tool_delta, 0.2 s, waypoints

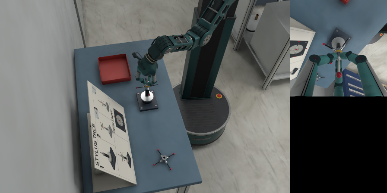R 20 1085 886, 1 100 0, 97 -1 23, 9, tips 0 -13 150, 11 7 151, -11 6 151. Base. Camera 1254, 1 81 59, 100 -1 0

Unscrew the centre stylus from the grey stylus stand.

R500500498501500476509t500494500i506503500m495503500 B500500500
